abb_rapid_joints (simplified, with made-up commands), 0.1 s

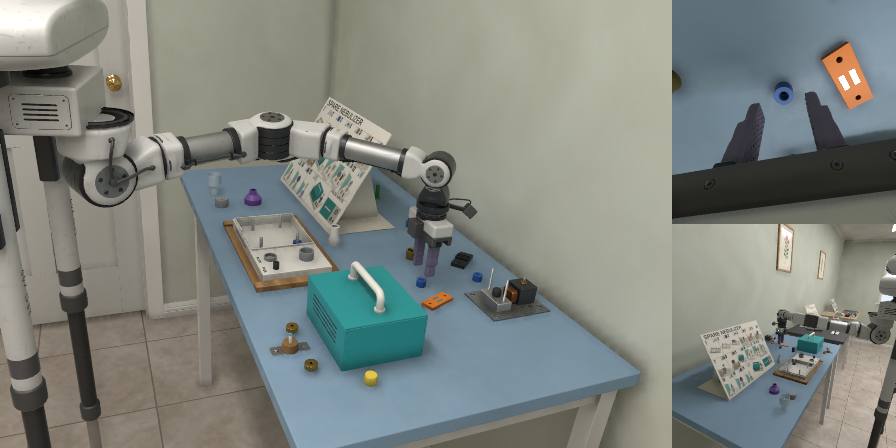R joints -34 95 97 62 82 86 139, 892 31 892, 0 1 -100, 23 -97 0, 42. Torso joints 627. Base. Camera 494 -1066 1490, 16 90 -41, 99 -14 7
MoveAbsJ [-33.6,95.3,97.4,62.5,82.1,85.9,138.6], v10, fine, tool0;
g_MoveTo 42.1;
Set_torso [626.6];
Set_base [0.0,0.0,0.0];

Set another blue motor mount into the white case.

MoveAbsJ [-33.6,94.6,97.9,62.4,82.7,85.0,138.6], v30, fine, tool0;
Set_base [-0.1,0.1,0.0];
